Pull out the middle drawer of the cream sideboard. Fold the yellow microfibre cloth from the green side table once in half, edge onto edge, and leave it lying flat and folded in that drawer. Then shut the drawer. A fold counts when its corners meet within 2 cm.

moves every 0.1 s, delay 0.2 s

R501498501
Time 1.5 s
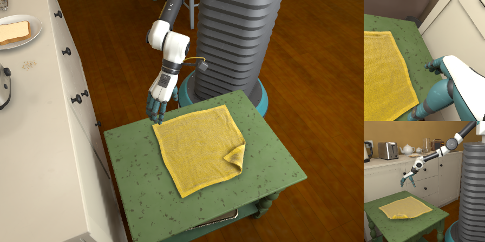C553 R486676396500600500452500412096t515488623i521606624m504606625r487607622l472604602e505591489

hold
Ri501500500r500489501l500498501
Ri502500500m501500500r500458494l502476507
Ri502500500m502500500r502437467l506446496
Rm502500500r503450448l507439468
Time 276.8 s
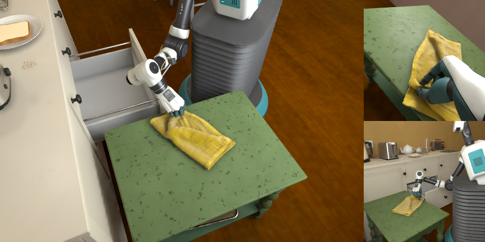C553 R496707419515598513572499430000t515537625i517556627m507544569r490541561l479540555e492686496

R501484502495491504500
R501486502496492503500
R501490501498494502500
R501492501499496502500
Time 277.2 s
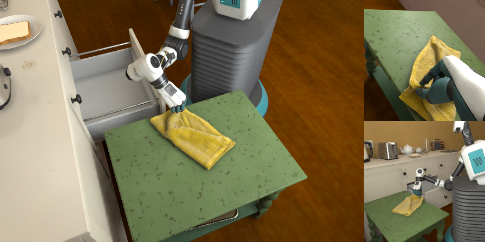C553 R496701419508599508579499439000t515537625i517555627m507544569r490541561l479540555e493685494

R501495500499498501500
hold
hold
hold
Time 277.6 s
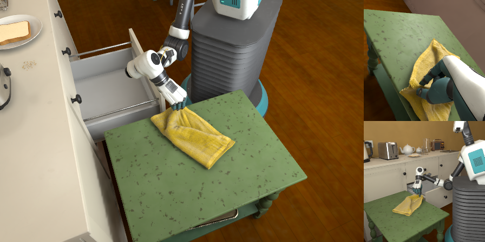C553 R496699419506600506582499443000t515537625i517555627m507544569r490541561l479540555e492684493

hold
R501499501
hold
R501499501
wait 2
R502504499500500499500
R503510497501500498500
R505514496501500497500
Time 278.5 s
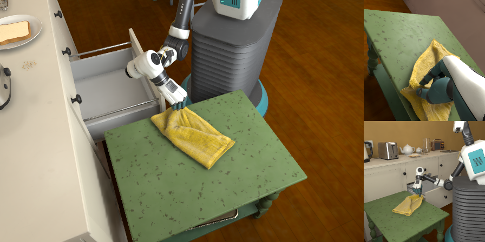C553 R496700419506600506582499443000t515537625i517555627m507544569r490541561l479540555e493685494

R505514495501500497500
R505514496500500497500
R504512496500501497500
R502507499t500505498i500495498m500500501r500500501l500500501
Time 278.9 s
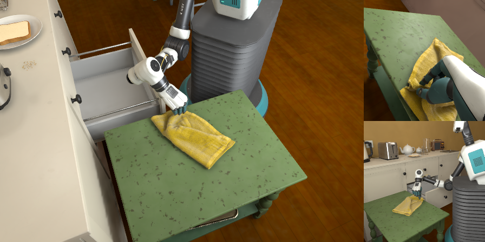C553 R498706417510599508582496443000t516537625i517555627m507544569r490541561l479540555e494685494

R500502501500500499500t500501499i500499499m500500504r500500502l500500502
R498500502t500493499i499508499m500500505r500501503
R498500502t500497499i500504499r500500503l500500502
Rt500490500i499511499
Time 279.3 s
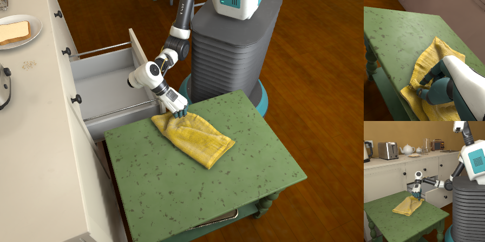C553 R498708417512599508582494443000t515535625i516558626m507543572r490541563l478540557e493685494

R499498502t500495500i499508499l500500501
R499498502t500492500i499513499r500499501
Ri499511499r500499501l500499501
R500499501i500504501
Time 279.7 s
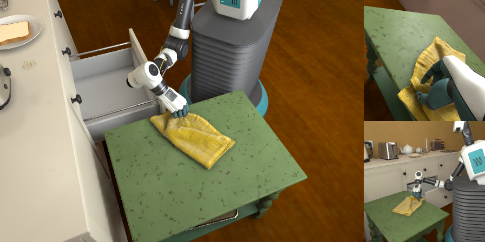C553 R497708418512599508582494443014t515527624i515568624m507544574r490541565l478540558e493685495

Ri500498501r500500501
Rt500505500i500498501l501500500
Rt500507499i500498500m500500498r500501498l501500498
Rt500507499m500500497r500500497
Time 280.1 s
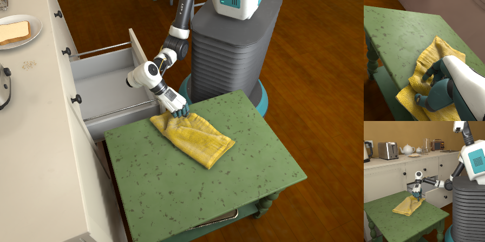C553 R497708418512599508582494443019t515525624i515572625m507544574r490540566l478539559e493685495

Ri500498500m500500497l500500497
Rt500501500i500499500m500500497r500500498
Rm500500499l500500499
R501498500501500501500l500500501
R501497499504499505500i500501500m500500501r500500501
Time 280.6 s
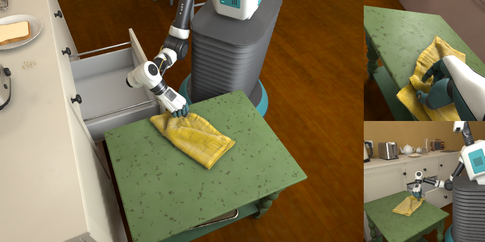C553 R497708418512599508582494443012t515531624i515571625m507544570r490540562l479539556e493685495

R502496499505499508500m500500502
Rl500500501
R502498500502500503500r500500501
Rt500499501
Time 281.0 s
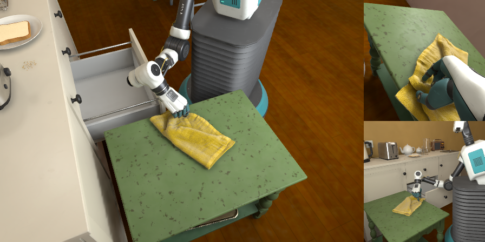C553 R497707418505599513582503443012t515531624i515572625m507544571r491540563l478539557e494684492

Rm499500501l501500501
hold
R500500501497500496500r500500501
R499502502493501491500t500501500
R498503503493502491500t500499500m500500501
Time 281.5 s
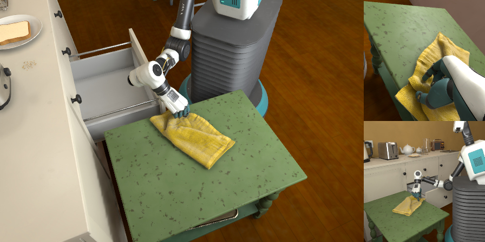C553 R497707418505599513582504443013t515529625i515572625m506544572r491540564l479539558e494684492

R498501503t500497500i500499500l500500501
R498499502t500490500i500502500m500500502r499500501
R498499502501500501500t500493500i500499500
R498499502t500487500i500505500r500500501
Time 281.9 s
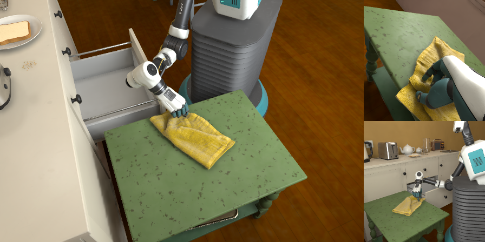C553 R497708418514599506581492442015t515529624i515572625m506543573r491540565l479539559e492686496

R498499502t500492500i500502500
R499499502501499501500t500486500i500509500
R499498502t499488499i499508500
R500498501501499503500t500489499i499508500
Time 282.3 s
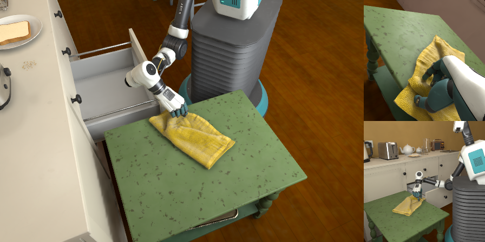C553 R495708419514599507581493442025t515519624i515575625m506543574r490540566l479539559e491685496

R500497500503500504500
R501497500503500504500t500501501i500498500
R501497500t500508501i501494500m500500498r500500498l500500499
Rt500509501m500500497r500500497l500500497
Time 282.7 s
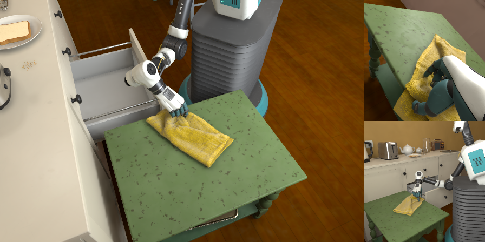C553 R495708419510599510582498443041t515508623i515583625m506543575r490540566l479539559e492685495

R501498500t500501500i500499500m500500499r499500500l500499500
Rt500501500i500497500m500500501l500500501
Rt500502500i500496500m500500499r500501500l501500500
Rm500500498r500501498l500501498
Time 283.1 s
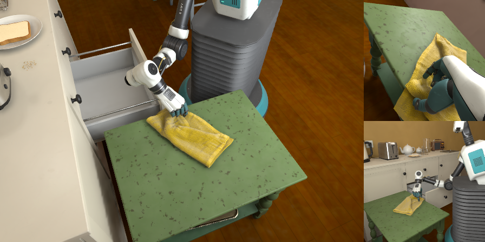C553 R495708419509599511582499443032t515514624i515578625m506543573r490540565l479539559e492685495

R499498501500504498500i500497500m500500497r500500497
R497498502499510494500t500502500i500497500r500500498
R495499502500515493500i500499500m501500500
R494500501501516493500t500502500i500501500m500500504r500500504l501499503
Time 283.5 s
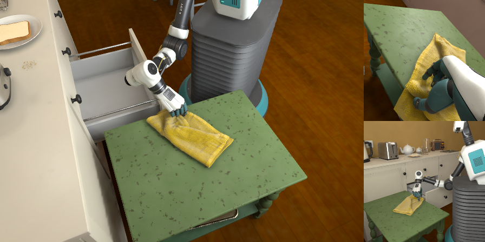C553 R494708419512599510579496438027t515517624i515574625m506544570r490541563l478540557e491685496

R495500501501512496500r500499503
R497500501501506499500t500502500i500499500r500500503
R499499502t500503500i500496500
R499499502t500504499i500495499m500500498r500500498l500501498
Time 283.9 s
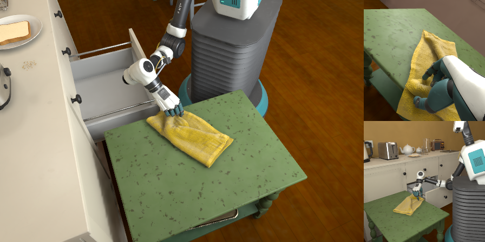C553 R493708420520598508567493426025t515519624i515574625m506543574r490540566l479539559e489686501

R499499502500500500500t500504499i500495499m500500497r500500497l500500497
R499499502499500499500t500504499i500496499m500500497
R500499502t500502500m500500497r500500497l500500498
R500498502499500499500i500498500m500500497r500501498l500501498
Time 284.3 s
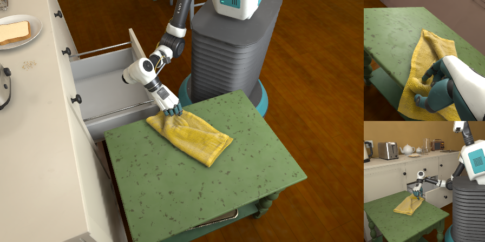C553 R492708420520598508567492426018t515523624i516569625m506543571r490540563l479539557e488686501

R499498502499500499500t500501500r500501498
Rt500501500i500498500
R499499502499501500500t500502500i500498500
Ri500498500
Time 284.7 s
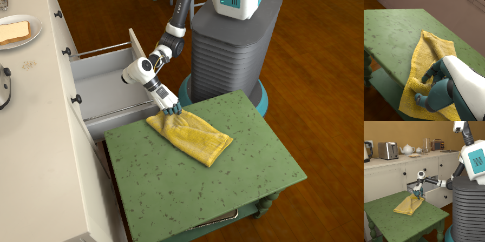C553 R491708421522597507567491426016t515525624i516568625m506543568r490541561l478540555e487687503

Rt500502500i500498500
Ri500498500
Rt500502500i500497500
hold
Rt500502500
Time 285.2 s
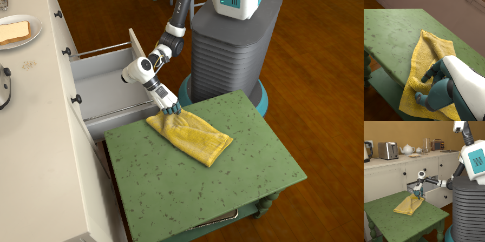C553 R491708421522597506566490426011t516528624i516565625m506543568r490541561l478540555e487687503

Rt500502500i500497500
hold
Rt500502500i500497499
Rt500502500i500497499
R501498501i500497499
hold
hold
Rt500501500
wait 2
R500497500500499500500i500498500
R500495501499497501500
R501491501498495503500t500501500
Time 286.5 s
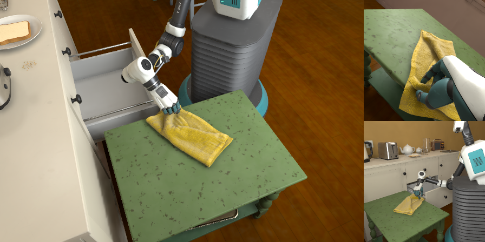C553 R491708421522597506566490426006t516532624i516561624m506543568r490541561l478540555e487687503

R501488502498494505500t500502500
R502485502498493506500i500499500
R501484503497492507500i500498500
R502485503497492507500t499501500
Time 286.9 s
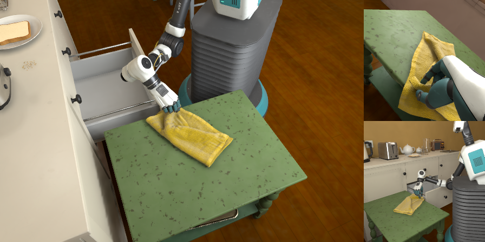C553 R491705422517598506572492431004t516533624i516560624m506543568r490541561l478540555e487686502

R501486503498493506500t499502500i500498500
R501490502499495504500i500498500
R501493501499497502500
R501496501500498501500t500502499i500497499
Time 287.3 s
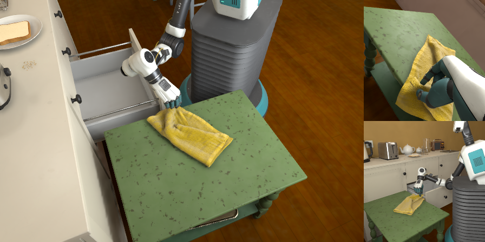C553 R491700423508600504579496438002t515534624i516558625m506543568r490541561l478540555e487685499

R501497500
hold
hold
hold
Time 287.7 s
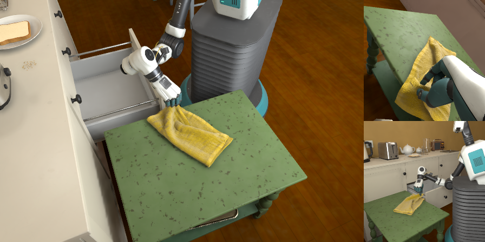C553 R491699423507600504580497440000t515536623i516557624m506543568r490541561l478540555e487685499

R500499502499499501500
R500500504499498501500
R499502507498496501500
R498503508498494502500
R497505509498493502500
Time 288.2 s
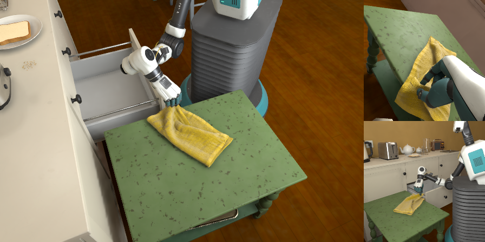C553 R491699424506600503581497442000t515536623i516556624m506543568r490541561l478540555e487686500

R497507509498493503500
R499510508498493503500
R500511507499494503500
R502510504500495502500
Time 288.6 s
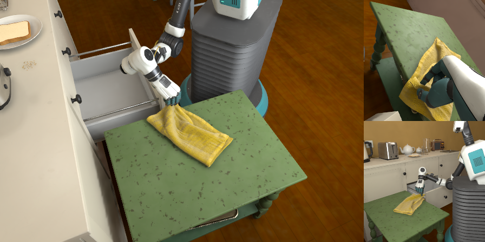C553 R489702427503600500586498449000t515536623i516556624m506543568r490541561l478540555e486686503

R502508502500497502500
R503506501500498501500
R502504501500499501500
hold
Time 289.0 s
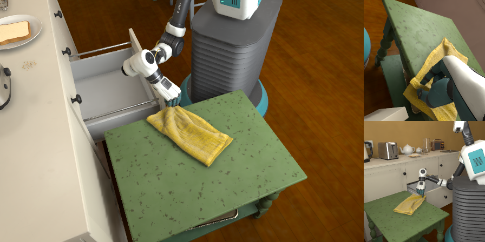C553 R489707428500600500589500454000t515536623i516556624m506543568r490541561l478540555e488687504

hold
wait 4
R500499501i500499500
R499499501t500499501i500501501m500500501r500500501
Rt500493501i499508501m500500502r500500502l500500502
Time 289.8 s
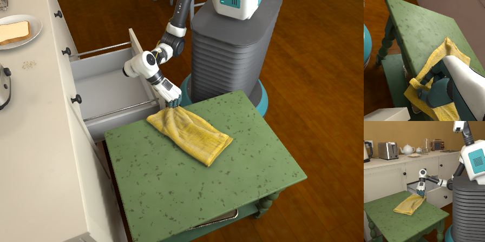C553 R489708428500600500589500455000t515536623i516556624m506543568r490541561l478540555e488687504

R500498501t500488501i499513501r500501503
Rt500489500i499513500m500500502r500500503
Rt500493500i500511500m500500502l500500502
Ri500507500m500500502
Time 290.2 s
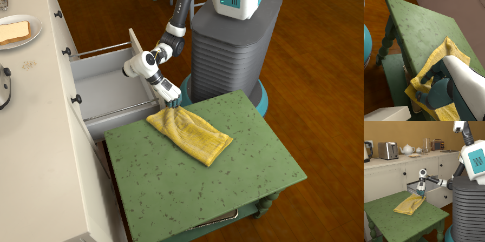C553 R489708428500600500589500455015t515525624i515568625m506543570r490541564l478540557e488687504

Ri500502500m500500502r500499501
Ri500499500m500500503r500499501
Rl501499501
R500497500r500500501
R500495500
R500492500
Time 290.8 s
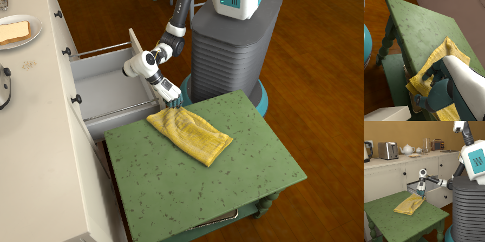C553 R489708429500600500589500455020t515522624i516572625m506543574r490540566l479539559e488687504

R501488500500501500500
R501483499500502500500t500492500i500507500
R501478498500503499500
R502476497499504499500
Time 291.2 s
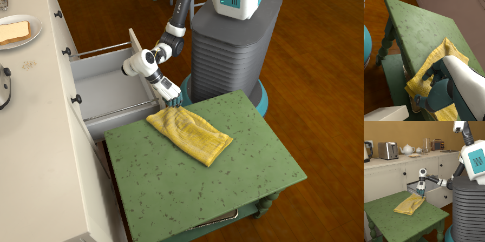C553 R489705428500600500589500454021t515522624i516572625m506543574r490540566l479539559e487687503

R502475497499505499500
R503478497499506499500
R502480497499506499500
R502485498499505499500
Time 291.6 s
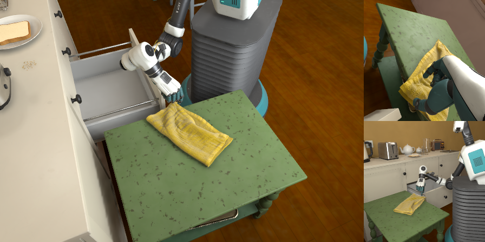C553 R489696427501600499586498449032t515515624i515579625m506543575r490540566l479539559e485685501

R502489498500503499500
R502493499500502500500
R502496499500501500500
R501498500
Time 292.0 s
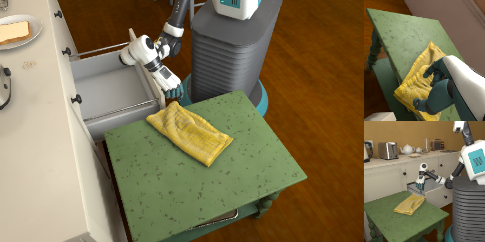C553 R490691426503600498583497444032t515515624i515579625m506543575r490540566l479539559e485685500

hold
hold
R498503494502503499500t500501500i500499500
R495509486504506497500
R492516477506510496500
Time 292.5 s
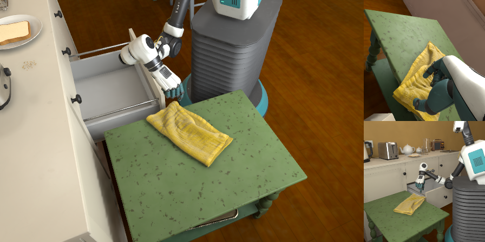C553 R490691426503600498583497444032t515515624i515579625m506543575r490540566l479539559e485685499

R490520472506512495500
R491521476505510496500
R493520482504507497500
R497519490502504499500
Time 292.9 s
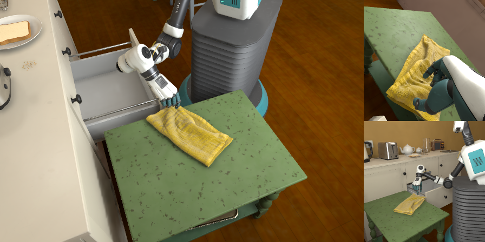C553 R487698417509599505574497433030t515516624i516578625m506543575r490540566l479539559e484682494

R499518494501502500500
R501517498
R501514500
R501509501500500500500
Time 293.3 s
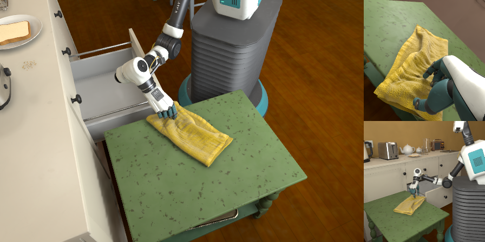C553 R485706413511599508571498429030t515516624i516578625m506543575r490540566l479539559e485682494

hold
hold
Ri499500500
Rt500504500i500495500
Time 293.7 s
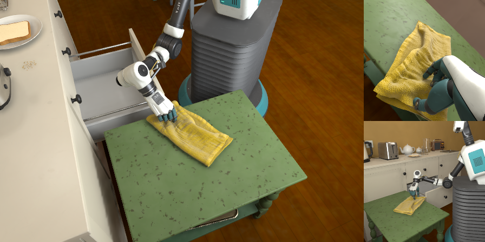C553 R485708413511599508571498429030t515516624i515578625m506543575r490540566l479539559e485682494

R501501501
hold
Rt500504500i500495500
hold
Rt500504500i500495500
Rt500499500i500495500
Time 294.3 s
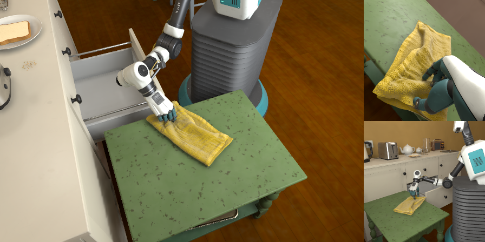C553 R485708413511599508571498429026t516517624i515573625m506543575r490540566l479539559e485682494

R501501501i500495500
Ri500495500
Ri500494500
Ri500494499
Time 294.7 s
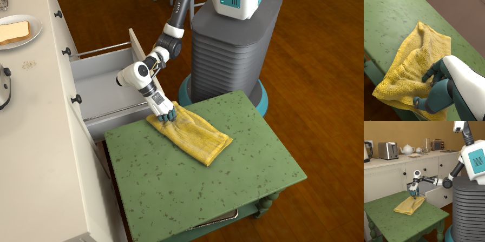C553 R485708413511599508571498429025t516517624i515569626m506543575r490540566l479539559e485682494

Ri500493499
Ri500494500
hold
Ri500495500
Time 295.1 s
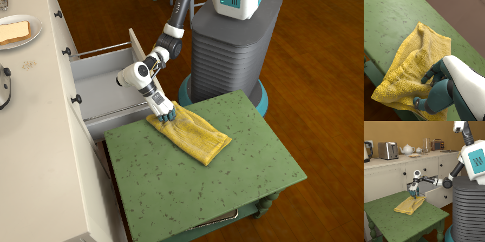C553 R485708413511599508571498430022t516517624i515564625m506543575r490540566l479539559e485682494

Ri501493499
Ri501493499
Ri501494500
Ri500495500
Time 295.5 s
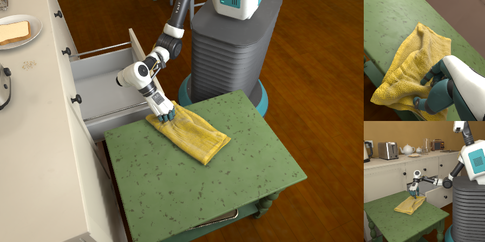C553 R485708413511599508571498430019t516517624i516558626m506543575r490540566l479539559e485682494

Ri501494499
Rt499500500i501493498
hold
hold
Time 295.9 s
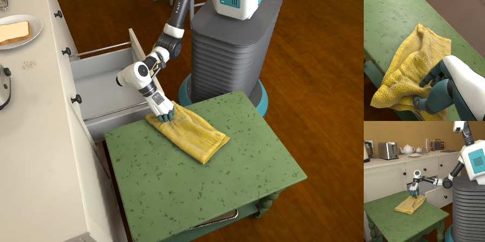C553 R485708413511599508571498429016t516517624i516552626m506543575r490540566l479539559e485682494

Ri500498500
hold
hold
Rt500506500
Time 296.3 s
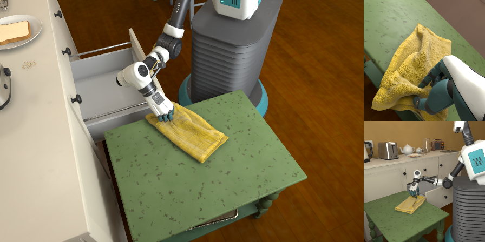C553 R485708413511599508571498429014t516517624i517549625m506543575r490540566l479539559e485682494

Rt500511499i501494498m500500498r500500498l500500498
Rt500514499i501492497m500500497r500500497
Rt500512499i502492497m500500497l501500497
Rt500511499i501492497m500500497r500500497
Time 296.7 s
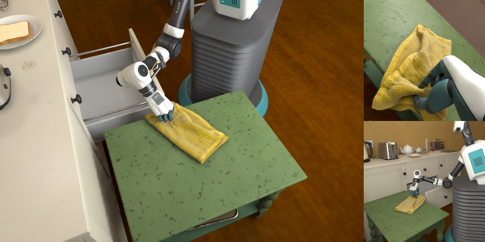C553 R485708413511599508571498429009t516522624i517547624m506543574r490540565l479539558e485682494

Rt500511498m500500497r500500497l501501497
Ri501492497m500500497
Rt500511498m500500497r500500497l500500498
Rm500500497l500500498
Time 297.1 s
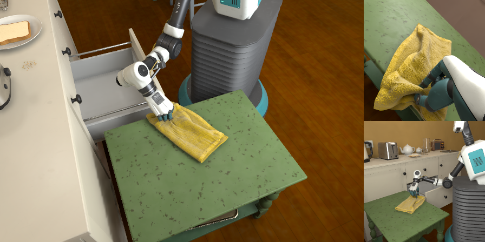C553 R485708413511599508571498429006t516524624i518546624m506543569r491540561l479540555e485682494

Rm500500497r500500497l500500498
R501499501t500511498m500500497l500501498
R501497500m500500497r499501498
R502493500499500500500m500501498l500501499
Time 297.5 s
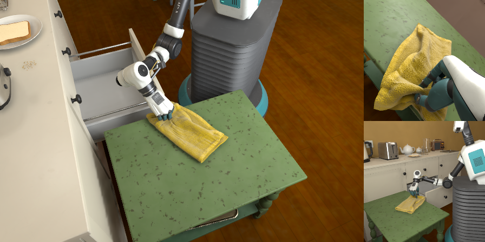C553 R485708413511599508571498429006t516524624i517546624m506543565r491540558l479540552e485682494

R503487499498501501500t500511498
R503481499m500501499r500501499l500501499
R504475498498501501500
R504472498498501501500r500502499
